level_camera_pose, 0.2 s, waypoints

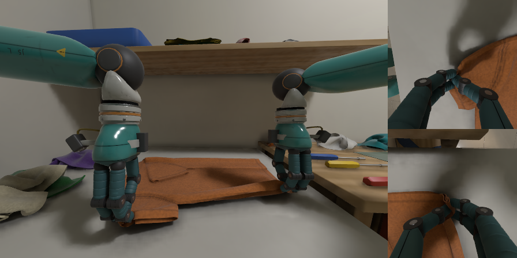R 224 177 283, 1 99 -11, -3 -11 -99, 0, tips 0 -10 144, 12 2 145, -12 2 146. L -120 169 194, 0 99 -12, 2 12 99, 0, tips 0 8 145, 12 -1 147, -12 -2 146. Base. Head 0 9. Camera 975, 0 15 99, 100 0 0
R556544321501599489497489401000t500500500i500500500m500500500 L470542299500599488502512599000t500500500i500500500m500500500 B500500500 E500500

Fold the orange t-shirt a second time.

R556544316501599485497485401000t500530481i500476486m500475484 L470542294500599484502516599000t500468478i500526483m500525484
